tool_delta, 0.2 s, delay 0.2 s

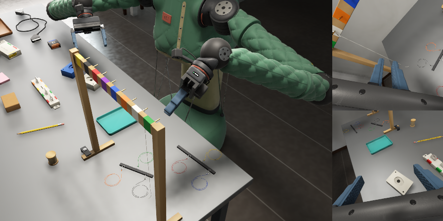R -325 702 1212, 23 58 -79, -95 -4 -30, 110. L 5 578 653, -63 45 -63, -2 80 59, 18. Camera 1658, 0 66 75, 100 1 0

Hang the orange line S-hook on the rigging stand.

R500500500500500500500 L505547523491493533500
